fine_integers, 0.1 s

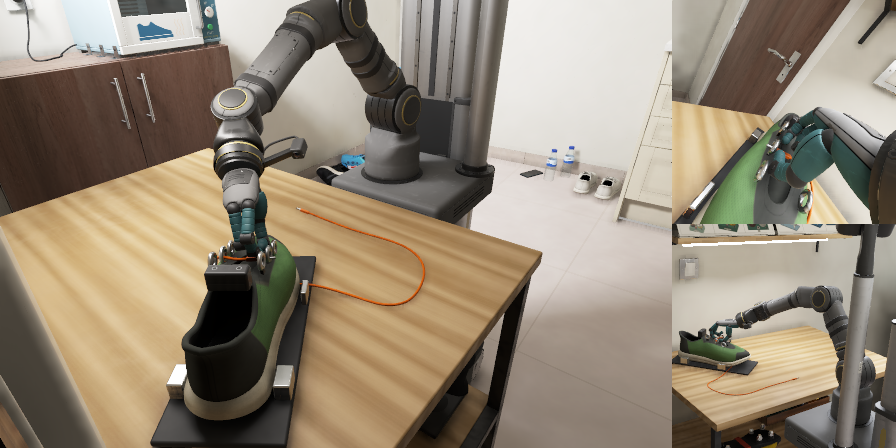R 622 178 907, 17 39 -91, 75 54 37, 4, tips 15 27 90, 15 52 92, 5 36 62. Base. Camera 893 537 1193, -66 -57 -48, -64 77 -4
62164,17764,90699,-13303,-27419,-6733,436,1457,2728,9004,1495,5210,9168,538,3638,6185,0,0,0

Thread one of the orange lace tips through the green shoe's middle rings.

62223,17692,90619,-13331,-27543,-6590,382,1468,2808,9004,1475,5158,9156,536,3650,6169,-3,15,2
